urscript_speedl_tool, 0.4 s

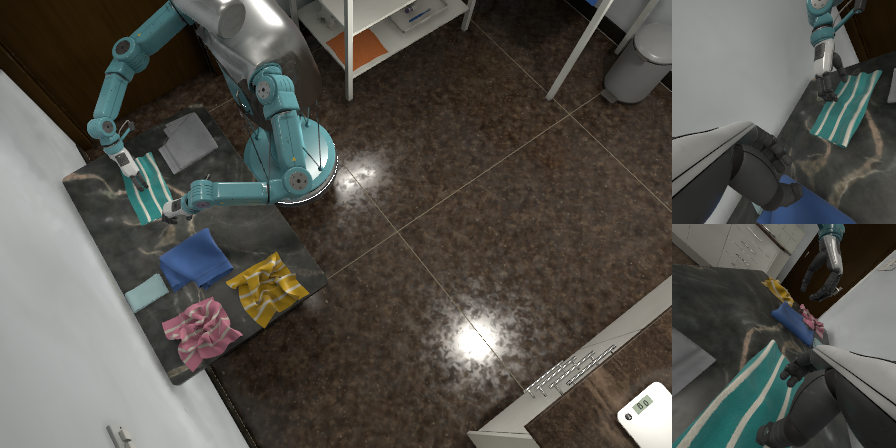R -749 1597 819, 2 100 -2, 48 -2 -88, 66, tips 14 5 124, 22 88 126, 4 86 125. L -549 1507 623, -8 100 -1, 99 8 10, 26, tips 15 -26 124, 21 -68 125, 4 -68 125. Base. Camera 2409, -3 93 37, 100 3 0

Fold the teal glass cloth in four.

speedl(in_tool([0.000, 0.010, 0.021, 0.02, -0.01, 0.04]), a=5) # right
rq_move(67) # right
set_thumb([0.002, -0.001, 0.001]) # right
set_index([0.000, 0.000, 0.000]) # right
set_middle([0.000, 0.000, 0.000]) # right
speedl(in_tool([0.000, 0.000, 0.000, 0.00, 0.00, 0.00]), a=5) # left
rq_move(185) # left
set_thumb([0.000, 0.000, 0.000]) # left
set_index([0.000, 0.000, 0.000]) # left
set_middle([0.000, 0.000, 0.000]) # left
set_base([0.000, 0.000, 0.000])
